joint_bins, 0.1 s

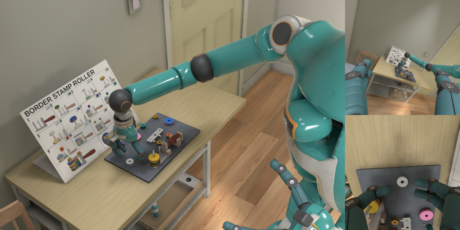R joints 43 50 -21 75 55 -91 71, 507 -410 36, 1 0 -100, 53 -85 0, 44, tips 0 -31 129, 12 30 131, -12 30 131. L joints 16 44 17 132 -72 58 -100, 389 162 392, 38 -92 -7, -83 -37 43, 126, tips 0 75 145, 12 -74 147, -12 -74 147. Torso joints 461. Base. Camera 689 583 993, -26 -74 -62, -93 37 -5

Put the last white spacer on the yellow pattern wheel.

127 126 127 126 127 132 126 66 128 131 128 128 126 128 128 126 128 128 128 128 128 128 128 128 255 128 128 128 128 128 128 128 128 128 128 128 128 128
